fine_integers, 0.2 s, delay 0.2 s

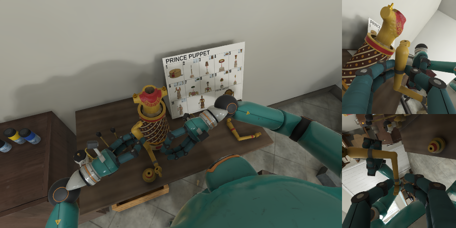R 281 130 213, -35 86 -37, -18 -45 -87, 20, tips 0 -19 145, 12 19 146, -12 18 147. L 328 214 232, 51 -86 0, -72 -43 54, 15, tips 0 18 145, 12 -14 146, -12 -15 146. Base. Camera 87 169 709, 55 -13 -82, -18 -98 3
28067,13036,21320,-19844,-407,4794,2040,0,-1926,14543,1152,1879,14647,-1151,1767,14703,32802,21421,23215,16596,-3899,11788,1506,0,1762,14469,1151,-1398,14627,-1151,-1509,14613,0,0,0

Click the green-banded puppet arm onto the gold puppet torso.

29701,15833,30217,-22735,-431,3651,1105,0,-1304,14388,1152,1363,14556,-1152,1268,14500,37231,23520,29559,17032,-6833,12689,48,0,9,13732,1152,-23,14061,-1151,-102,14077,1,17,1
